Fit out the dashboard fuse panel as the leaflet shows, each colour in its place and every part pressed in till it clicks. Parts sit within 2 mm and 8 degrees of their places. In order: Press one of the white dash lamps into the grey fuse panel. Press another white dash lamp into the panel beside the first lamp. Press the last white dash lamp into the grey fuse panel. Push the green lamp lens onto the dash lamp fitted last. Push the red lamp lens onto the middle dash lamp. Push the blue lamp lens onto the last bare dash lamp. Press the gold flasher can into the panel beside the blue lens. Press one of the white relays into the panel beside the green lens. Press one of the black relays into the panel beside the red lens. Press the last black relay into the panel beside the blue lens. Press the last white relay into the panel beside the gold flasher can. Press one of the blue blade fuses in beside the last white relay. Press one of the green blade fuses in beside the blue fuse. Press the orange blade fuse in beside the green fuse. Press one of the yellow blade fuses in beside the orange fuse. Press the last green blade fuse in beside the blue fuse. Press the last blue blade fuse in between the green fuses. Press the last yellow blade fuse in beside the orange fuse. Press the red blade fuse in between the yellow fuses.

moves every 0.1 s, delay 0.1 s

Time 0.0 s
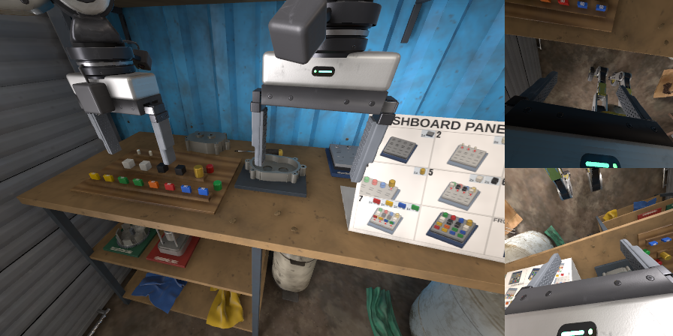C534 R516535298500600500405500531110e579492264 L450542319500600500595500469110e395491273 E518533

hold
L500499500
R500501500e501498501 L500497500e500497500
Re502495502 L500493500e500493500
Re502493502 L500490500e500489500
Re503492503 L500487500e500487500
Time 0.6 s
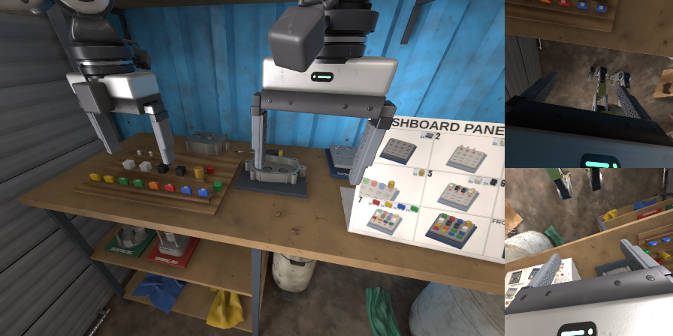C534 R516537298500600500405500531110e579492264 L450542319500600500595500469110e395491273 E518533

Re503490503 L500485500e500484500
Re503488503 L500483500e500482500
Re503488504 L500481500e500481500
Re503488504 L500480500e500480500
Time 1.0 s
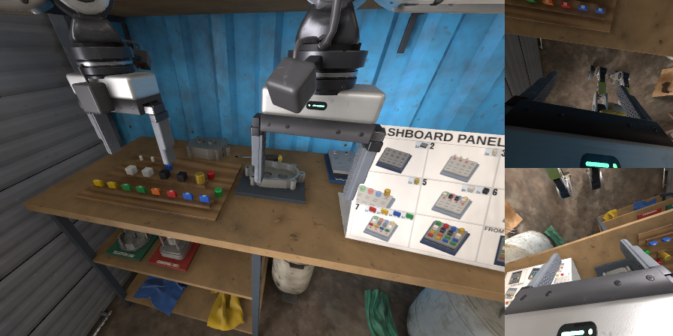C534 R516544298500600500405500531110e580495266 L450542319500600500595500469110e395490273 E518533

Re503487504 L500480500e500480500
Re503487504 L500480500e500480500
Re502488504 L500481500e500480500
Re502489504 L500482500e500481500
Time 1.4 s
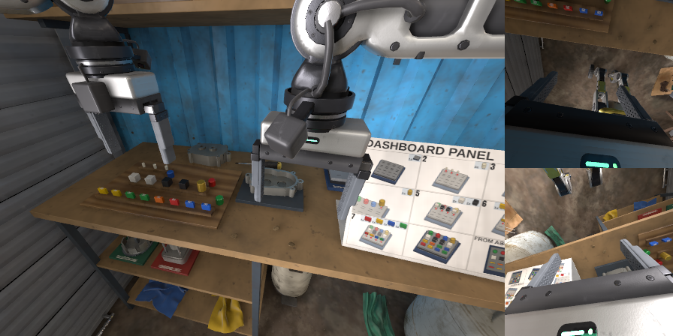C534 R516554298500600500405500531110e582498268 L450542319500600500595500469110e395489273 E518533

Re501490503 L500484500e500484500
R500499500e501491502 L500487500e500487500
Re501493502 L500490500e500489500
L500492500e500492500
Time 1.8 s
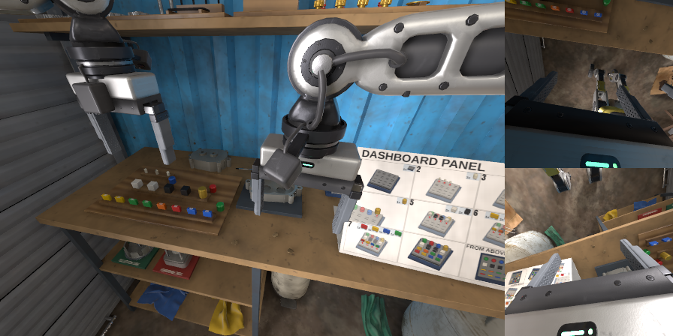C534 R516560298500600500405500531110e582501269 L450542319500600500595500469110e395490273 E518533

hold
hold
hold
L500499500
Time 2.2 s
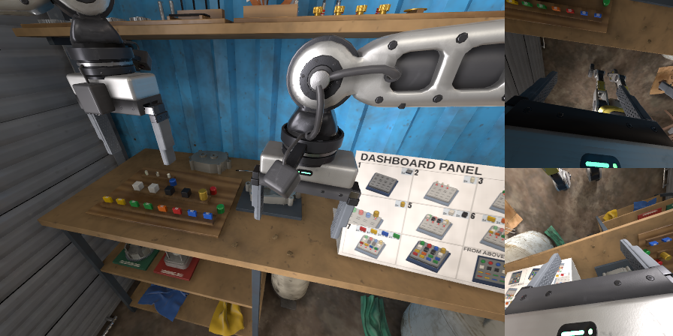C534 R516562298500600500405500531110e582502269 L450542319500600500595500469110e395491273 E518533

hold
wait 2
R502499500500502500500
R506499501500506501500
R511499502500510502500e513506497
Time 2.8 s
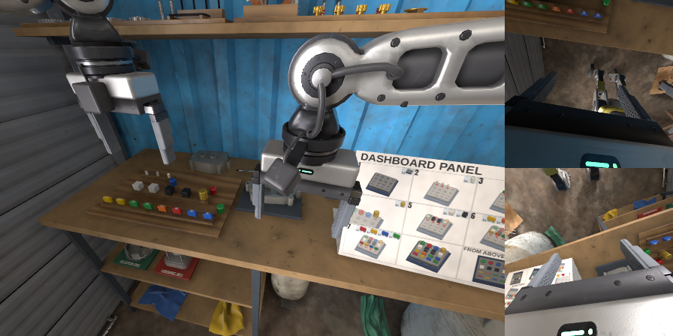C534 R517561298500600500406500533110e582502269 L450542319500600500595500469110e395490273 E518533

R515499502499513503500e519510496
R520500502499517504500e522511493
R524500503499522504500e526513489
R528501502499526505500e529516486
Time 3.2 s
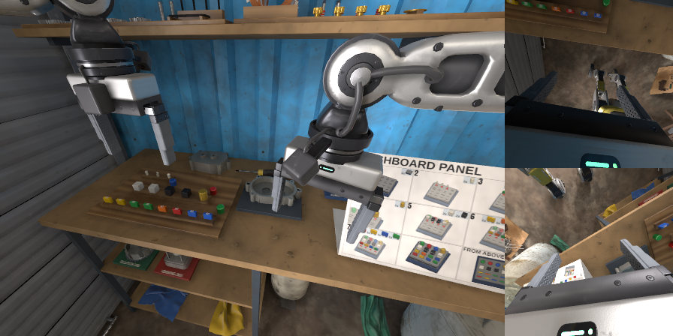C534 R524561299495600500416495554110e590505267 L450542319500600500595500469110e395490273 E518533

R532502501498528505500e532518483
R537504499498531504500e533521480
R540505497497535504500e533521475
R543507495496537505500e533522470
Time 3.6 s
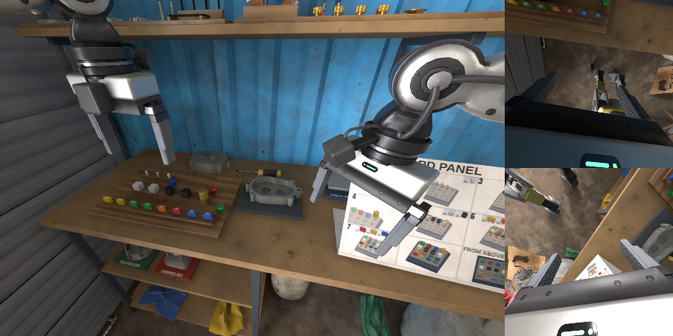C534 R539563299488599501448492585110e603513259 L450542319500600500595500469110e395490273 E518533

R546509492496539504500e532522465
R548511488495541503500e529523462
R548513484494543503500e526522458
R548514481494543502500e522522456
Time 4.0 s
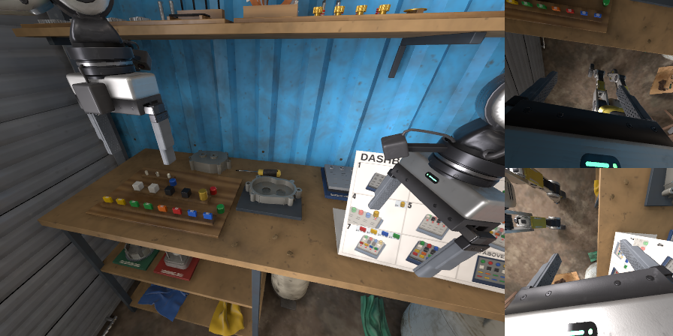C534 R562568294482598504516498599110e620525239 L450542319500600500595500469110e395491273 E518533

R547514477494543501500e518521454
R546514474494544500500e514516451
R544514471494543499500e510512450
R540513469493541499500e506510452
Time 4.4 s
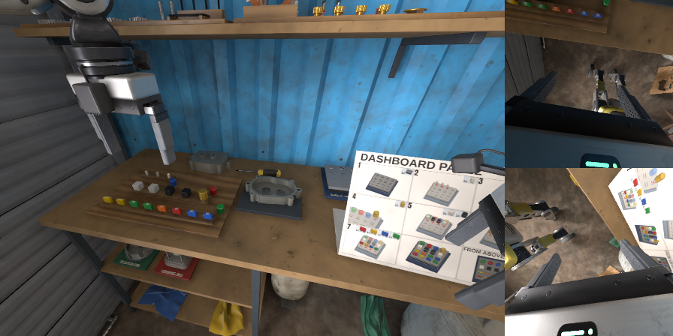C534 R582574282485599507573506568110e626533218 L450542319500600500595500469110e395491273 E518533

R537512467494539498500e502508455
R534511467494537497500
R530508467495535497500
R526507469495531497500
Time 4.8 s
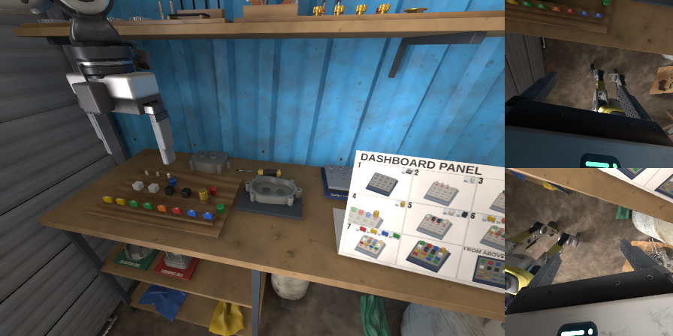C534 R597578268492600505598507517110e626535198 L450542319500600500595500469110e395490273 E518533

R522506471496527496500
R518504474496524496500
R514502478497520497500
R511502483498515498500
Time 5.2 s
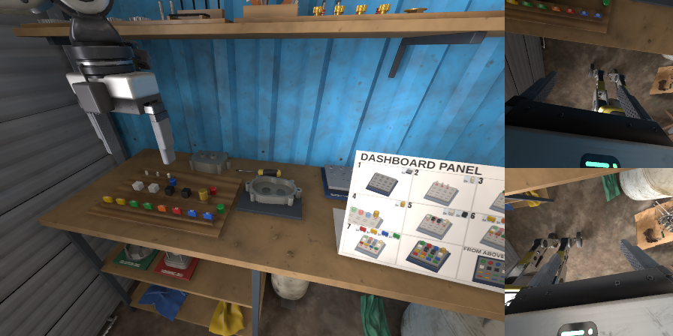C534 R605580256498600502598502480110e623535186 L450542319500600500595500469110e395490273 E518533

R507501488498510498500
R504500493498506499500
hold
hold
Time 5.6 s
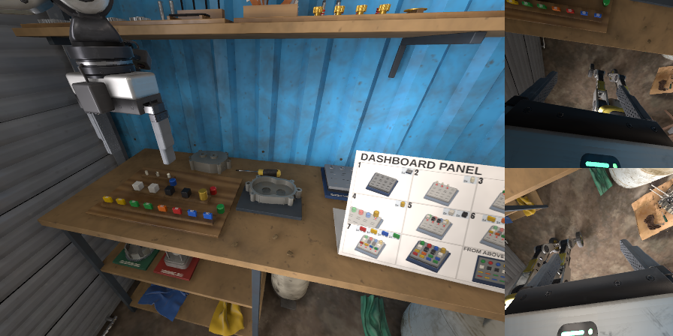C534 R608580253500600500595500469110e622535183 L450542319500600500595500469110e395490273 E518533

hold
B500500501
B501500506
B502500513
B503500521
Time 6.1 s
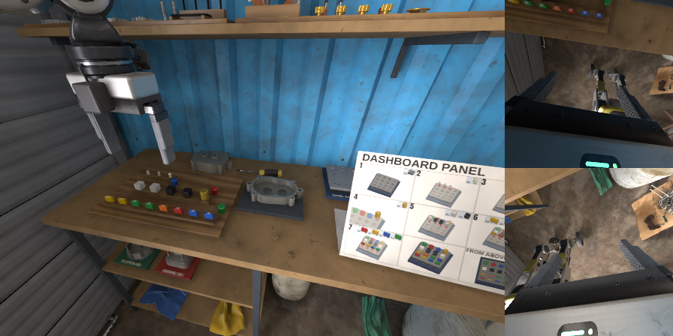C534 R607580253499600500595500470110e621535182 L450542319500600500595500469110e395490273 E518533

B504500528
B505500535
L499500500 B506500541
R499500501 B507500547
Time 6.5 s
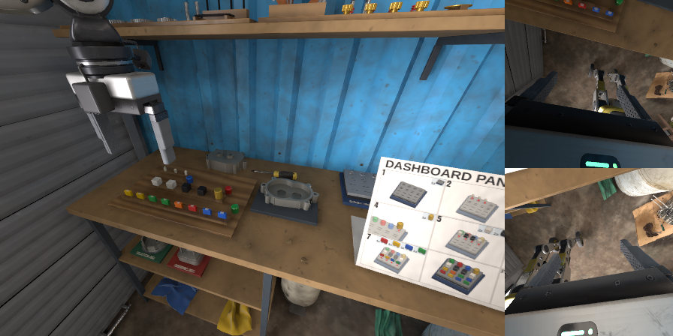C534 R607580253499600500595500470110e621535181 L450542319500600500595500469110e396490274 E518533

B508501553
B508501559
B509501564
R500500500 B510500569
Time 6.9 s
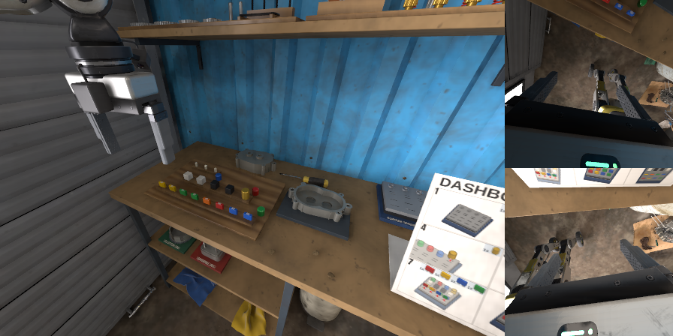C534 R607580253499600500595500470110e621535180 L450542319500600500595500469110e396491274 E518533

L500500500 B510500573
B510501576
B511501578
B512501580
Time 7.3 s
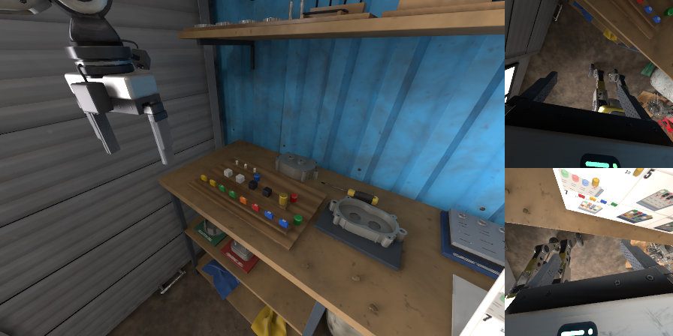C534 R607580253499600500595500470110e622535183 L450542319500600500595500469110e395491273 E518533

L500500500 B512501582
B512501583
B512501583
B511501583
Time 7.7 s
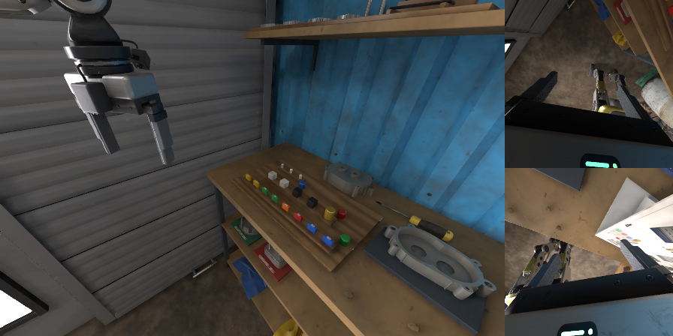C534 R607580253499600500595500470110e622535183 L450542319500600500595500469110e395491272 E518533

B511501582
R500500500 B511501579
B511501577
B511500574
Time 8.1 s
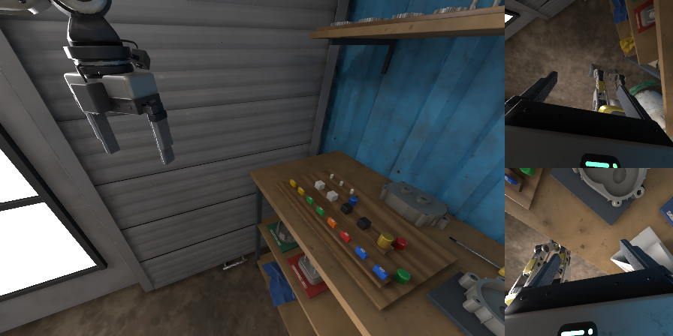C534 R607581253499600500595500470110e622535183 L450542319500600500595500469110e394491272 E518533

B510500570
B509501566
B509501562
B508500556
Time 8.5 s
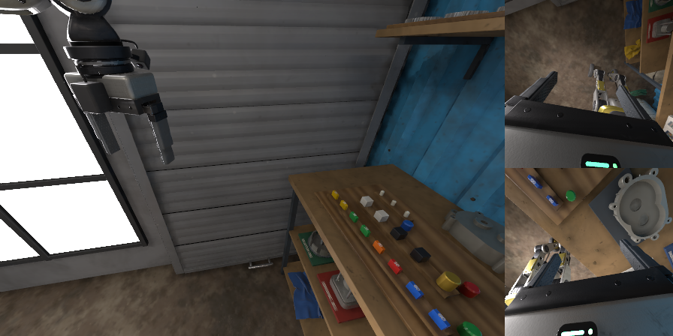C534 R607581253499600500595500470110e621535180 L450542319500600500595500469110e396491274 E518533

B507500550
B506500544
R500500499 L500500500 B506500538
B505500531
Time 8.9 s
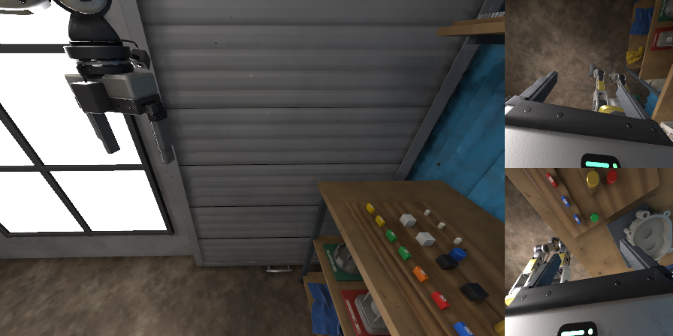C534 R607581253500600500595500470110e621535181 L450542319500600500595500469110e395491274 E518533

L501500500 B503500524
B502500517
R500500498 L501500500 B501500510
R500500499
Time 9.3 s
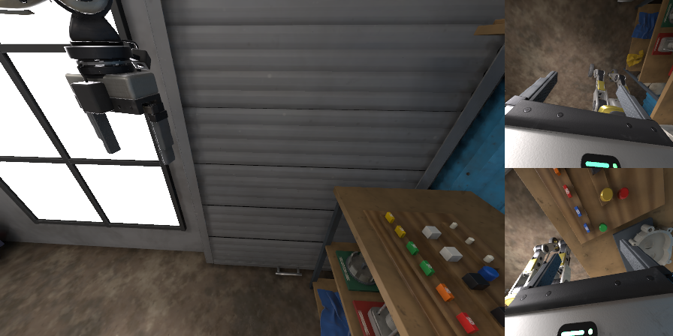C534 R607581253500600500595500470110e622535183 L450542319500600500595500469110e395491273 E518533

hold
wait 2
L500500500
hold
hold
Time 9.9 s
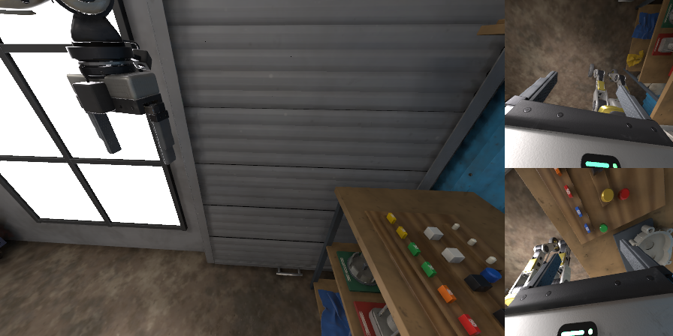C534 R607581253500600500595500470110e622535183 L450542319500600500595500469110e395490273 E518533

B502500501
B510500506
B522500513
B535501521
B547501527
